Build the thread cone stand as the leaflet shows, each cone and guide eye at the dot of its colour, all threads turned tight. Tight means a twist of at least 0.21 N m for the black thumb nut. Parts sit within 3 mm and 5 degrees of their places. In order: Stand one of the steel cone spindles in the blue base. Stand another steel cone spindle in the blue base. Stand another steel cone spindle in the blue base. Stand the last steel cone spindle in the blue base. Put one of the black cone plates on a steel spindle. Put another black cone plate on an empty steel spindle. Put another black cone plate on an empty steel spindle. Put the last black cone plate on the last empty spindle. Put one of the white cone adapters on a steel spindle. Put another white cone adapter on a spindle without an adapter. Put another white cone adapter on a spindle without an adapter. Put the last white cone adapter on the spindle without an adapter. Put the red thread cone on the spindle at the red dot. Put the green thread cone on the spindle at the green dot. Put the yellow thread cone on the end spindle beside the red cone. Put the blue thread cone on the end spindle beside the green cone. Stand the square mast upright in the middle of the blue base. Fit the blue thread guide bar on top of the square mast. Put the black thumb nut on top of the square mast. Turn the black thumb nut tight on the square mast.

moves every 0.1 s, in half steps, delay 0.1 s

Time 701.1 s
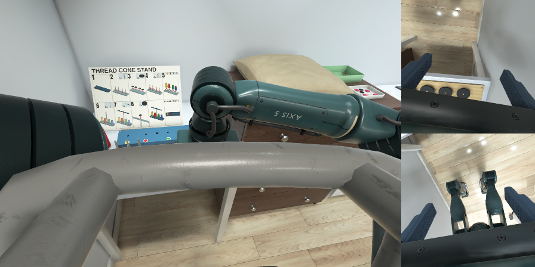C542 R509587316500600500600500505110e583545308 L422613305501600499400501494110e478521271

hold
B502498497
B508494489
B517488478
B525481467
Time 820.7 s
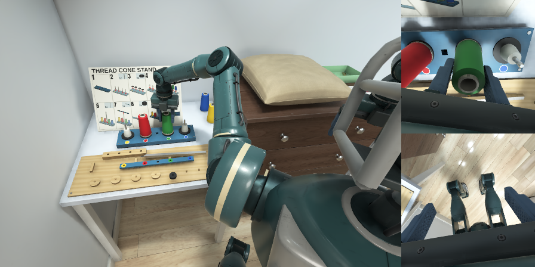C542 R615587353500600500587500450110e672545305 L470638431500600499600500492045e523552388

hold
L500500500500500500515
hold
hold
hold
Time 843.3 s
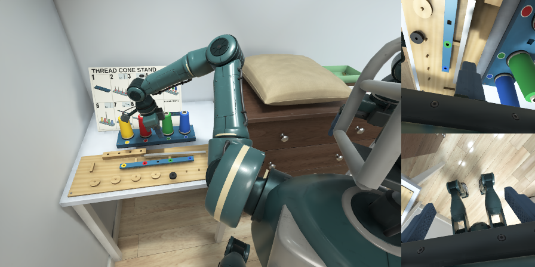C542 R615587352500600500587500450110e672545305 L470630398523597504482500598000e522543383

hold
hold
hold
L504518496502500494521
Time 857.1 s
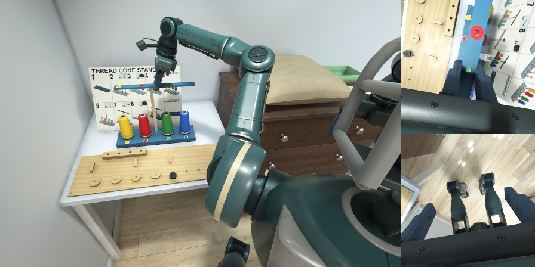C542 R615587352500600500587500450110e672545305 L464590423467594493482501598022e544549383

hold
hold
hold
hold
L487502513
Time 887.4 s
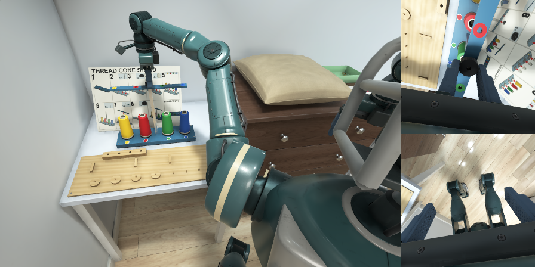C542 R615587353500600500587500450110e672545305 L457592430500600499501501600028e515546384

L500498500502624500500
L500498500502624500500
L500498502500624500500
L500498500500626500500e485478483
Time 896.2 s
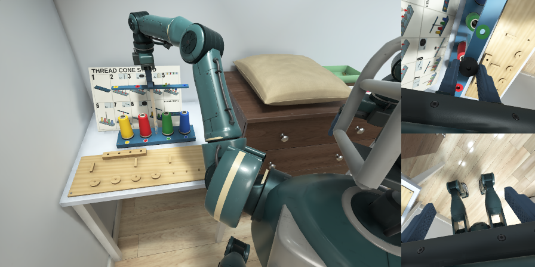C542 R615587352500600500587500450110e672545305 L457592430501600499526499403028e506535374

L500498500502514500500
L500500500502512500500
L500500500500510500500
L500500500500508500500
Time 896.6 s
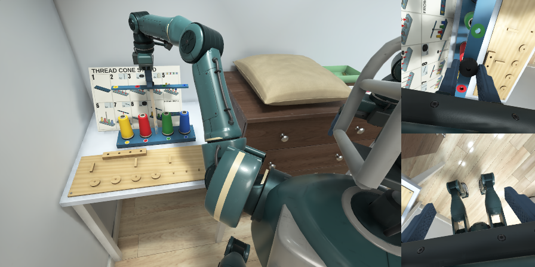C542 R615587352500600500587500450110e672545305 L458592430501600499515499401028e506534373

L500500500500510500500
L500500500500518500500
L500500502500524500500
L500500502500520500500
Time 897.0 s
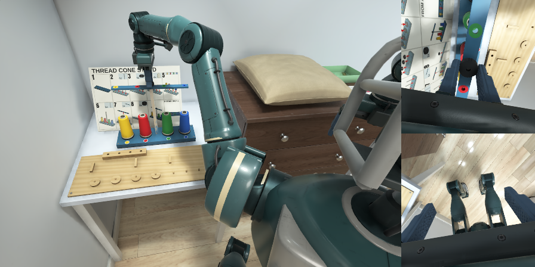C542 R615587352500600500587500450110e672545305 L458592430501600499505499400028e505534373

L500500500500514500500
L500500500500512500500
L500500500500498500500
hold
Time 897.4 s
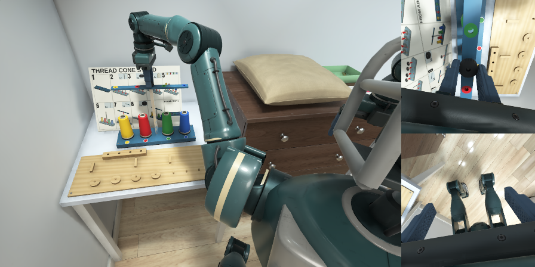C542 R615587352500600500587500450110e672545305 L458592430501600499496499400028e505534372

hold
hold
hold
L500500498500496500500
L500500496500494500500
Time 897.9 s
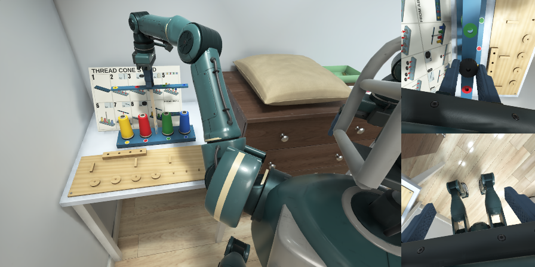C542 R615587352500600500587500450110e672545305 L458592430501600499499499400027e505534373

L500500496
L500500496500500500513
hold
hold
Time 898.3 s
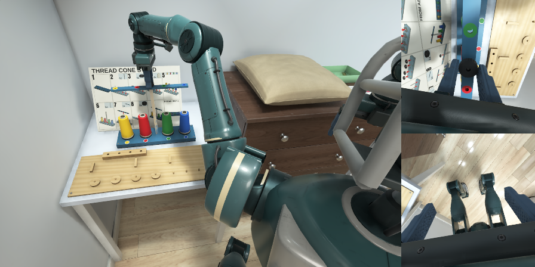C542 R615587352500600500587500450110e672545305 L458592429501600499501499400034e505534372

L500500500
L500496500
L500478500
L502456496
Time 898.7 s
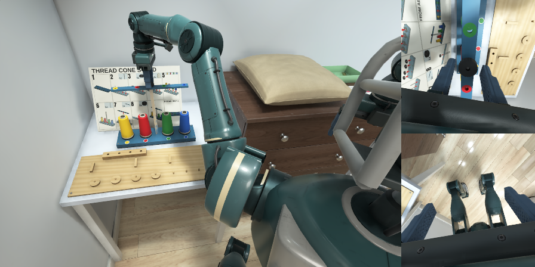C542 R615587353500600500587500450110e672545305 L458591429501600499501499400040e505534372

L511438481
L523432460
L539452433
L552480410
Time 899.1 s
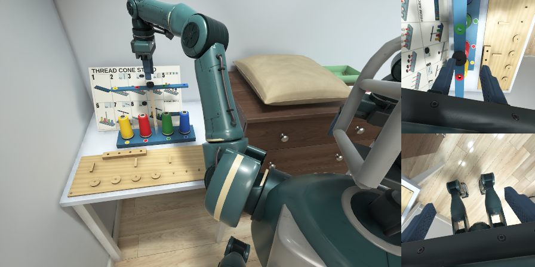C542 R615587353500600500587500450110e672545305 L461579424501600499501499400040e507529368

L555496402
L552500408e582462442
L537512433
L523522460
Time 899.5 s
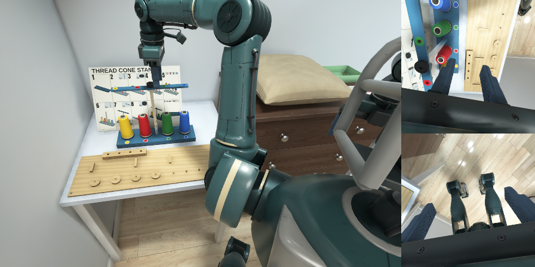C542 R615587352500600500587500450110e672545305 L472578405501600500501500400040e523517354

L511518483
hold
L500500500
hold
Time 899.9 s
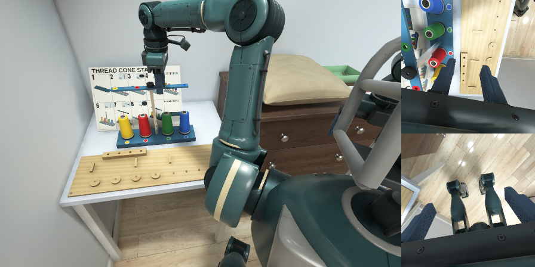C542 R615587352500600500587500450110e672545305 L474581401501600499501499400040e528516351

hold
hold
hold
L500502502
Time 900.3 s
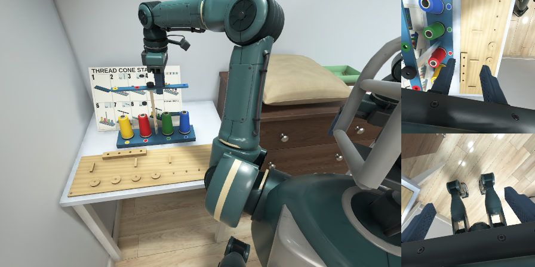C542 R615587352500600500587500450110e672545305 L474581401501600499501499400040e528516351

hold
hold
hold
hold
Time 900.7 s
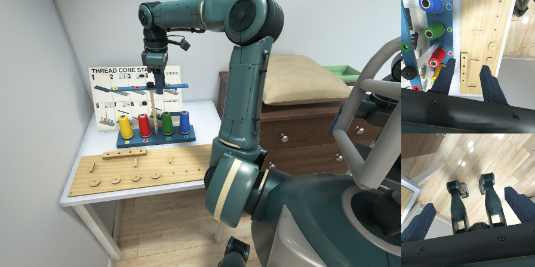C542 R615587352500600500587500450110e672545305 L474581402501600499501499400040e528516351

hold
hold
hold
hold
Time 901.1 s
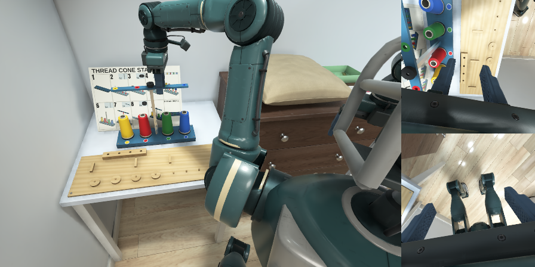C542 R615587352500600500587500450110e672545305 L474581401501600499501499400040e528516351

hold
hold
hold
hold
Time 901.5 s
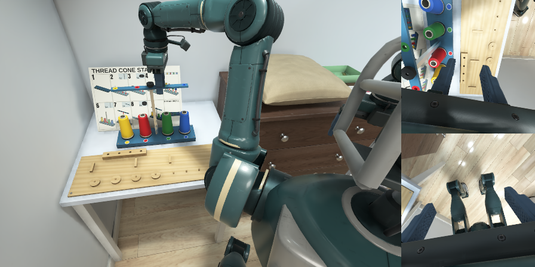C542 R615587352500600500587500450110e672545305 L474581401501600499501499400040e528516351

hold
hold
hold
hold
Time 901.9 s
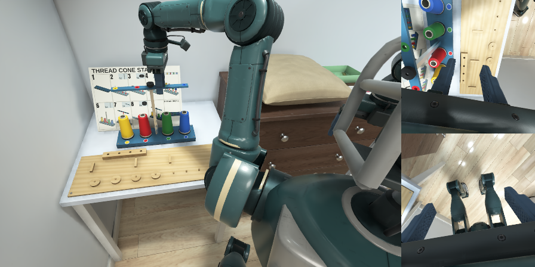C542 R615587352500600500587500450110e672545305 L474581401501600499501499400040e528516351

hold
hold
hold
hold
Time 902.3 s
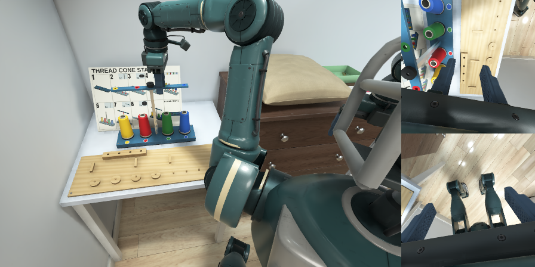C542 R615587352500600500587500450110e672545305 L474581401501600499501499400040e528516351

done
